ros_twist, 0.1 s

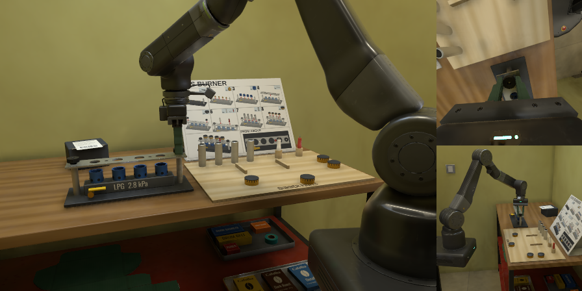R 450 392 107, 0 0 -100, -100 -5 0, 26. Base. Camera -409 337 325, 97 -6 -24, -6 -100 -1

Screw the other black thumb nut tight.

twist: {linear: {x: 0.000, y: 0.000, z: 0.000}, angular: {x: 0.00, y: 0.00, z: -1.63}}
gripper: {position: 0.039}
cmd_vel: {linear: {x: 0.000, y: 0.000}, angular: {z: 0.00}}
